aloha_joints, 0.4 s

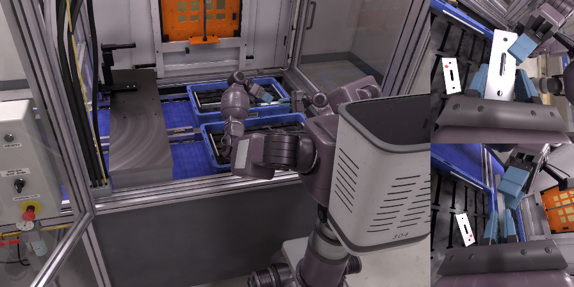R joints 31 0 -7 109 47 -69 85, 610 7 1108, 50 82 -27, 48 0 88, 9. L joints 53 15 -4 74 86 -107 150, 643 67 1112, -29 -81 -51, -87 1 49, 50. Torso joints 276. Camera -674 629 1922, 77 -19 -60, -22 -97 1
[0.930, 0.270, -0.078, 1.287, 1.502, -1.867, 2.612, 0.53, 0.534, 0.006, -0.122, 1.903, 0.818, -1.209, 1.491, 0.10, 0.276]

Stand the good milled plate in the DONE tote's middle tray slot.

[0.930, 0.270, -0.078, 1.287, 1.503, -1.867, 2.611, 0.81, 0.534, 0.006, -0.122, 1.902, 0.817, -1.209, 1.491, 0.00, 0.276]
